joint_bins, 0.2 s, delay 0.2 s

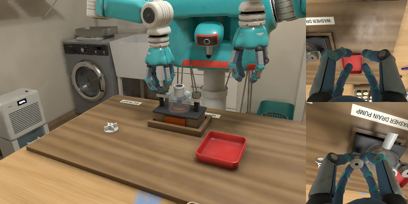R joints 96 32 -82 90 -83 83 -161, 455 -46 129, 0 -1 -100, 54 84 0, 22, tips 0 -18 123, 17 0 123, 0 18 124, -18 0 123. L joints 86 58 -68 107 -81 93 -160, 436 200 181, -1 0 -100, -67 74 1, 31, tips 0 22 123, 22 0 123, 0 -22 123, -22 0 123. Torso joints 422. Base. Camera 1098 285 383, -80 -45 -38, -47 88 -7

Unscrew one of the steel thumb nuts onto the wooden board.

133 129 124 128 132 126 208 56 128 128 128 128 128 128 128 129 128 128 128 128 128 128 128 128 128 128 128 64 128 128 128 128 128 128 128 128 128 128 128 128 128 128 128 128
